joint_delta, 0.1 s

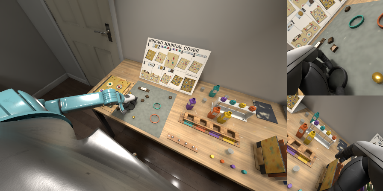R joints 18 53 -3 140 45 -97 39, 400 -304 229, 0 0 -100, 100 0 0, 96, tips 15 -12 123, 21 106 124, 4 106 125. L joints -4 55 -22 115 21 -50 41, 391 328 1, 0 0 -100, -100 5 0, 29, tips 16 -17 107, 16 -78 108, 6 -43 71. Torso joints 349. Base. Head 34 51. Camera 117 43 598, 52 35 -78, 56 -83 0

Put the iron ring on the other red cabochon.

L500501501502501498501485t500494498i501508498m500500497
